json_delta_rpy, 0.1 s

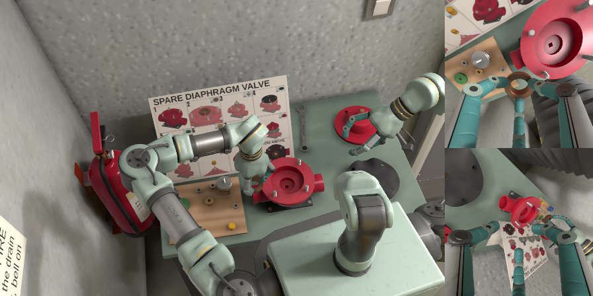R 401 -229 234, 9 66 -75, 11 74 66, 58, tips 0 -45 147, 29 17 147, -29 17 147. L 423 65 167, 0 0 -100, -8 -100 0, 39, tips 0 26 145, 25 -14 146, -24 -13 146. Camera -220 238 1307, 57 -9 -82, -29 -95 -10

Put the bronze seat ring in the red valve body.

{"right": {"position": {"x": -0.4, "y": -1.1, "z": -1.4}, "rotation": {"roll": 0.6, "pitch": 0.0, "yaw": -0.4}, "grip": 0.29, "thumb": {"thumb_x": 0.0, "thumb_y": 3.5, "thumb_z": 0.0}, "index": {"index_x": 2.7, "index_y": 1.2, "index_z": 0.0}, "middle": {"middle_x": -1.7, "middle_y": 0.2, "middle_z": 0.0}}, "left": {"position": {"x": 1.9, "y": -23.0, "z": -0.6}, "grip": 0.17}}
